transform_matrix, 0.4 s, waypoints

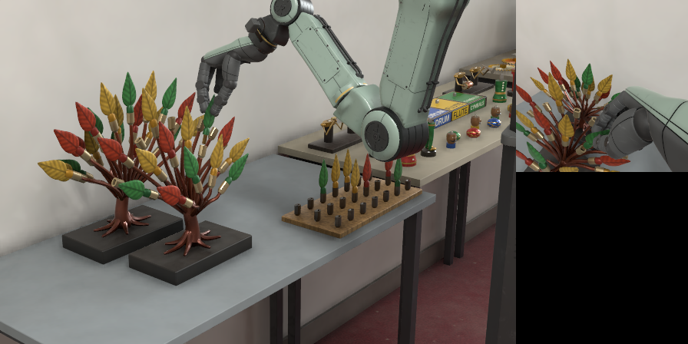R 578 -63 320, 11 35 -93, 98 -19 5, 0, tips 19 46 149, 31 64 150, 8 66 150, -14 52 67. Camera -334 1429 780, 45 -83 -33, -88 -47 -1
matrix: 0.157 0.981 0.112 0.578 0.918 -0.187 0.350 -0.063 0.365 0.048 -0.930 0.320; gripper: 0.000; thumb: 0.019 0.046 0.149; index: 0.031 0.064 0.150; middle: 0.008 0.066 0.150; ring: -0.014 0.052 0.067

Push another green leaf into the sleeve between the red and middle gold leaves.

matrix: 0.155 0.982 0.112 0.579 0.918 -0.185 0.351 -0.060 0.365 0.048 -0.930 0.310; thumb: 0.019 0.056 0.146; index: 0.029 0.058 0.147; middle: 0.008 0.061 0.148
